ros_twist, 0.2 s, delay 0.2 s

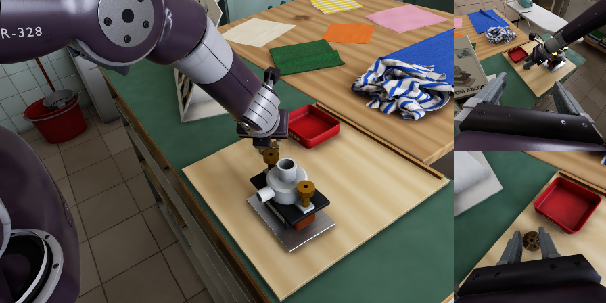R 560 -70 931, 49 41 -77, 63 -78 -1, 36. L 390 103 1147, 54 -63 -56, -80 -60 -8, 94. Base. Camera 166 -499 1393, 42 64 -65, 76 -63 -14

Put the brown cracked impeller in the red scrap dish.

right_twist: {linear: {x: -0.001, y: 0.002, z: -0.005}, angular: {x: 0.00, y: 0.00, z: 0.00}}
right_gripper: {position: 0.036}
left_twist: {linear: {x: 0.000, y: 0.000, z: 0.000}, angular: {x: 0.00, y: 0.00, z: 0.00}}
left_gripper: {position: 0.094}
cmd_vel: {linear: {x: 0.000, y: 0.000}, angular: {z: 0.00}}
